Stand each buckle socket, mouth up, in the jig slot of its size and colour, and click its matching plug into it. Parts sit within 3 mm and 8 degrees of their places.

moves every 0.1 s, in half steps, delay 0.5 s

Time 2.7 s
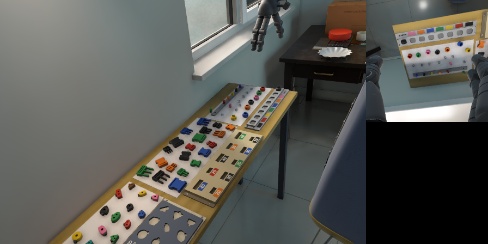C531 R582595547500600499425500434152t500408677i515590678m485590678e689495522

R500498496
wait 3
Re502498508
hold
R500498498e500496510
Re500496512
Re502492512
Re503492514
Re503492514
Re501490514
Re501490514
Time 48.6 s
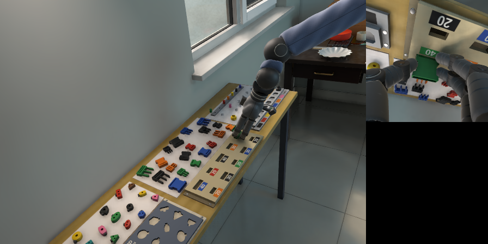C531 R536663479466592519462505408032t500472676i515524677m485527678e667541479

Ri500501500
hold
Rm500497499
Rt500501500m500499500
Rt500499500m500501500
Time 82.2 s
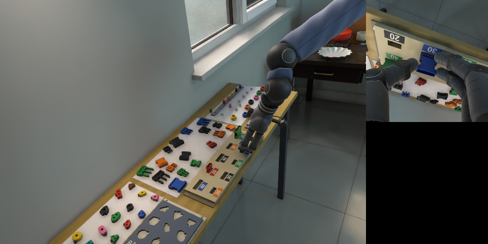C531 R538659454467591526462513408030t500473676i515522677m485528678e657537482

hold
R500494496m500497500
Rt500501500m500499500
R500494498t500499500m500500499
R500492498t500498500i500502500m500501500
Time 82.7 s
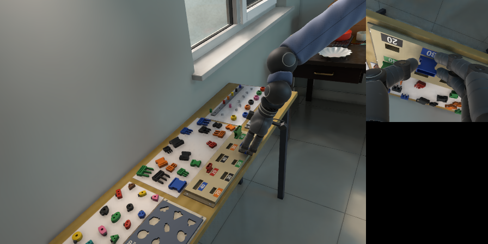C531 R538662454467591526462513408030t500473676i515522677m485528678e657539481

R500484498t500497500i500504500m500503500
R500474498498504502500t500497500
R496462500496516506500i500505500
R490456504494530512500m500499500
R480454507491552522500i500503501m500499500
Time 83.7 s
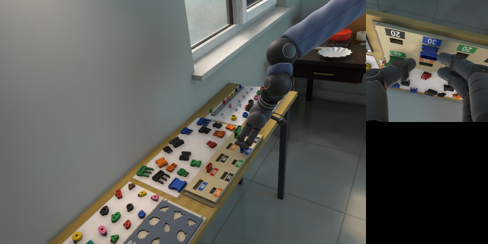C531 R536653455465589529447506416038t500468677i515528677m485531678e658537482

R470500513478576553500t500508498i500493499m500494499e514532487
R470502513476574555500t500500501i500499500m500499500e512530488
R468506513474572557500t500497501i500502501m500500501e511534486
R470510513474570559500t500496501e507536486
R472514511476564559500e496532488
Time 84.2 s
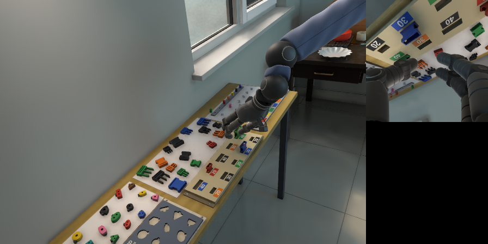C531 R528649460459581542409466475031t500473676i515526678m485527678e658541481

R472518511476558559500e488534488
R474520511476554559500e481540485
R474522513474554561500e475550481
R472522513472554565500e469560475
R470524513473554569500e467572467
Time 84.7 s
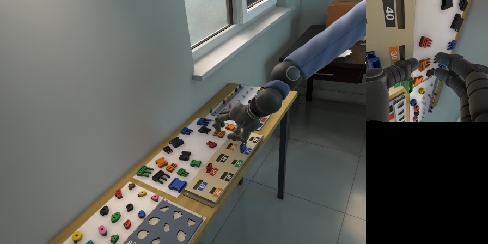C531 R519651464453570554444429544029t500473677i515525678m485525678e659551477

R472524513473552569500e467576463
R472522511473546569500e472574459
R478516509478536557500e479562463
R486510507487524539500e485542473
R494504502495514522500
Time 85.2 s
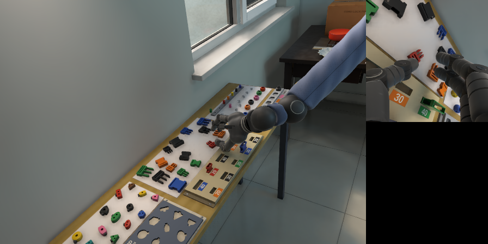C531 R512657468448558563517435574029t500473676i515525678m485525678e653564472

R498500500498506510500
hold
hold
R500496496
hold
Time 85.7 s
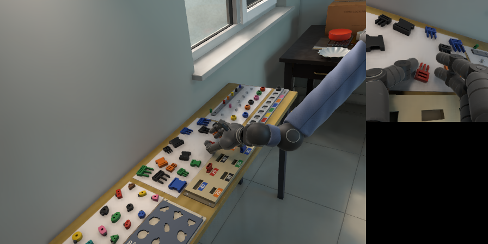C531 R506662472445547570566473570029t500473676i515525678m485525678e647580463

hold
R500496496
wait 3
R502506496
R502518496
R502520496
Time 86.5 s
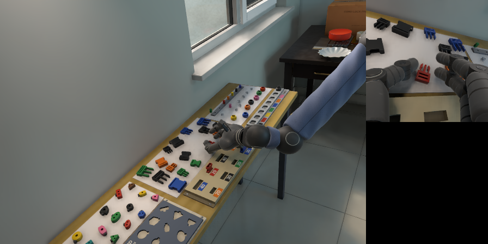C531 R506662472445546570568475569029t500473676i515525678m485525678e646582462

R502512498
R502506498
R500504498
hold
hold
Rt500503501i500495500m500496500
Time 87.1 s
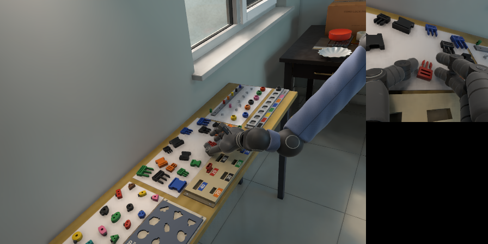C531 R506666471445546570567474569029t500473677i515525678m485525678e646584461

Rt500504500i500494500m500495500
Rt500505500i500494500m500495500
Rt500501500i500498500m500499500
Rt500503499i500498499m500497499
Ri500499499
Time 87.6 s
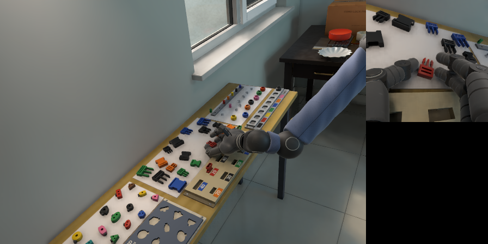C531 R506667471445546570568475569029t500474676i515525678m485525678e646584460

Rt500504499i500498499m500496499
hold
hold
R500486496502498500500
R502474496502498498500e504484512
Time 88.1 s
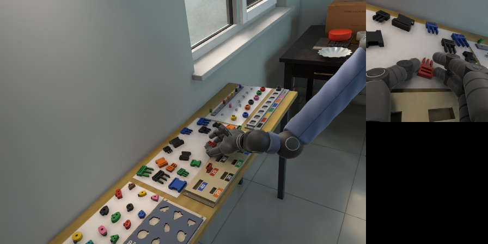C531 R506667471445546570568475569021t500477677i515519678m485522678e646584460

R502458492507492486500e505470522
R499446484513482471500e505458530
R497442472522470455500e505444536
R497442466530458441500e506434540
R497456462533450433500e507434538
R496472460533446431500e511446530
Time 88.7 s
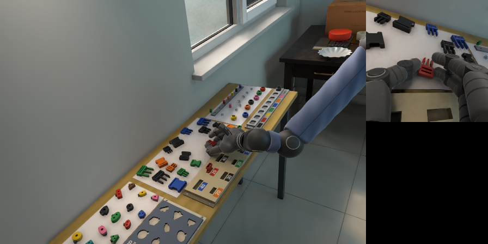C531 R506665471445546570567474570019t500478677i515518677m485522679e646583461

R496484460532446435500e513458522
R499492462530446439500m500495498e514474511
R499496464528446443500e514486505
R499496464526446445500e508496502
R499498464524444447500
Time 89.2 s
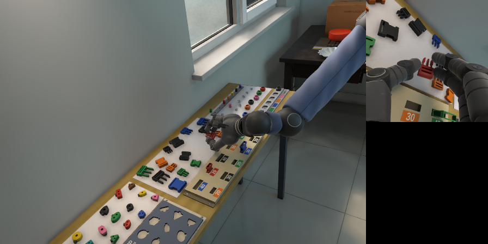C531 R505652465446554564523436573019t500478677i515517677m485522679e646569470

R499498462524438445500e488502500
R499498462526434445500
R499498462528430445500
R498500458528426445500
R496496460526424447500e444476512
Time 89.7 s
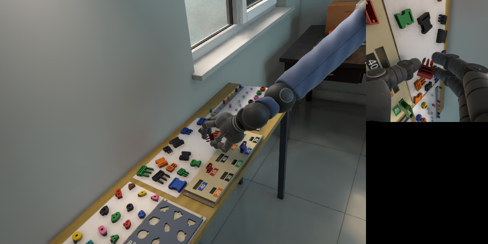C531 R505650455449566556451425544019t500478677i515517677m485522678e645561474

R496496458526422449500e442470514
R496496458524422453500e446468514
R498498460522422455500e450470512
R499496462521424461500e458470510
R499496466519432467500
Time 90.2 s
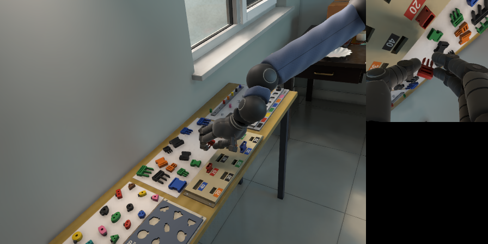C531 R504650445452576544412457480019t500478677i515517677m485522678e638559476

R499498476513450477500
R499500484505470486500
R498504490502488494500
R498506494t500502499
R500508496
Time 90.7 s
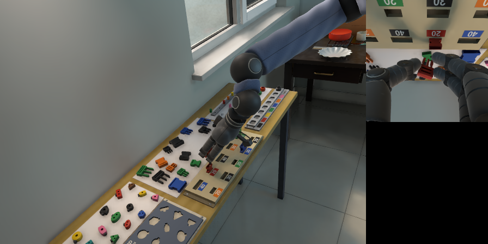C531 R504650435458586530443501418019t500478677i515517677m485522678e624551479

R502504498
R502502498t500503499m500496499
R500498498
hold
hold
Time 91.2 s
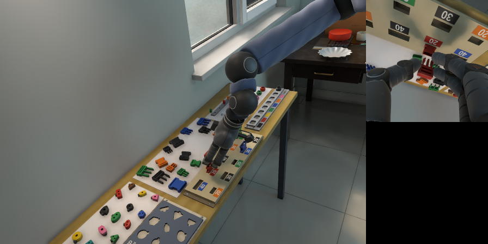C531 R503652431461588526467512406019t500478677i515517677m485522678e620550479

R500498498500500498500t500504499i500499500m500495499
R500502498t500506498i500498499m500493498
R500506498502500498500
R502508496
R500506496i500499500
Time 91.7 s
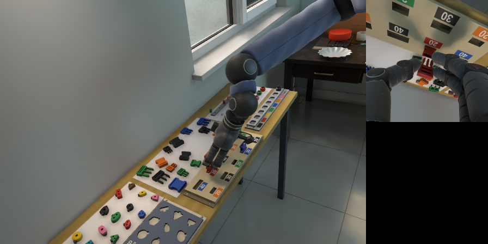C531 R504653431461588525467512407020t500477676i515517677m485522678e621550479

R500506498
R500506498
R502508496
R502508496
R500508498
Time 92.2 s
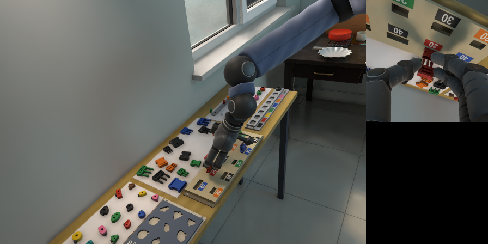C531 R504655431462589526467513407018t500478676i515516676m485522678e619551478

R500508498
R502508496
R502508496
R502508496
R500508498
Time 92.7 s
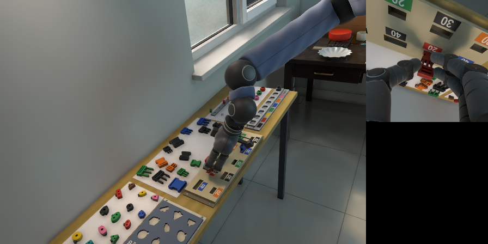C531 R503657431462589526467513407018t500478676i515515677m485522678e620552478

R500508498
R500508496m500492498
R500496498t500506498i500498499m500491497
R500494498t500507498
hold
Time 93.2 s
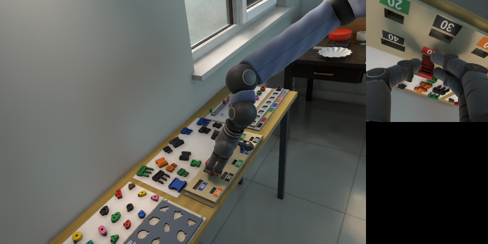C531 R504660431462589526467513407018t500478676i515515677m485522678e620554477

hold
hold
hold
R502500496t500505499i500501501m500493498
R502502496
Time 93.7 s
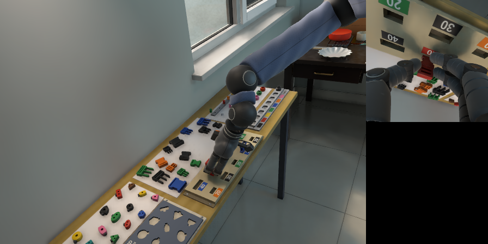C531 R503661431462589526467513407017t500478676i515514676m485521678e620554477

hold
R500502498t500507498i500499500m500491498
Rt500509497i500498499m500490497
Rt500510497i500497499m500489497
Rt500508497m500492497
